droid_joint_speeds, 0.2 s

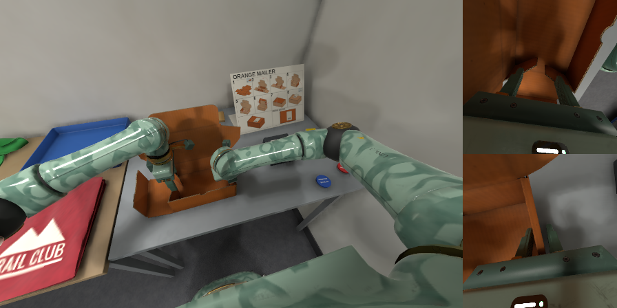R joints 75 26 -98 105 73 -103 116, 483 -111 25, 41 -15 -90, 0 -99 16, 27. L joints 75 26 -78 96 107 -114 15, 477 96 89, 2 1 -100, -100 2 -2, 64. Torso joints 317. Base. Head -16 49. Camera 146 -22 550, 63 -18 -75, -27 -96 0

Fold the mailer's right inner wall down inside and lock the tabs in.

[0.03, 0.01, 0.01, 0.02, 0.04, -0.03, 0.00, 0.76, 0.00, 0.00, 0.00, 0.00, 0.00, 0.00, 0.00, 0.41, 0.000, 0.000, 0.000, 0.00, 0.00, 0.00]
